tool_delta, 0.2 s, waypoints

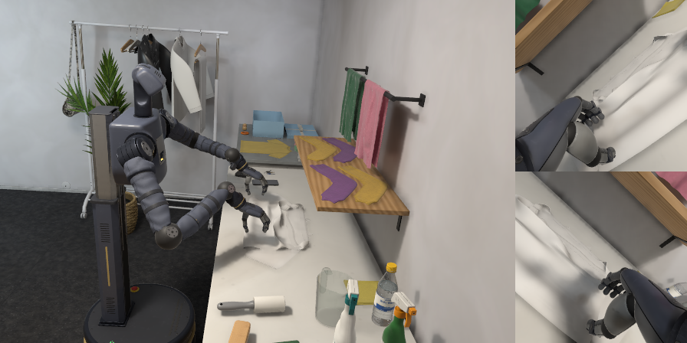R 46 858 1617, 14 99 2, 98 -14 14, 56, tips 15 10 125, 21 83 126, 4 79 126, -13 80 122, -28 82 110. L 46 857 1995, 14 99 -1, -98 14 13, 53, tips 15 -11 125, 21 -79 125, 4 -79 126, -12 -80 122, -27 -83 111. Base. Camera 1042, 2 35 94, 100 -6 0

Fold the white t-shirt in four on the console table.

R498473508499500499493t500504500i500496500m500497500r500497500l500498500 L497527507501501502494t500496500i500503500m500503500r500503500l499493498
